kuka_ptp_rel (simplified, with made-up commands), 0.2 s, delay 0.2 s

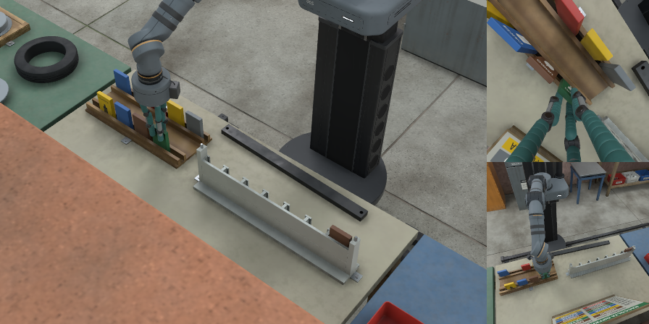R joints 20 -10 69 59 -17 61 -117, 685 -142 881, 0 0 -100, -100 0 0, 20. Torso joints 843. Base. Camera 1604 968 2254, -52 -45 -73, -64 76 -2

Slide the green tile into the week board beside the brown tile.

PTP_REL {A1 0.56, A2 -0.91, A3 -4.96, A4 4.45, A5 0.07, A6 -1.11, A7 0.87}
GRIP(11.8)
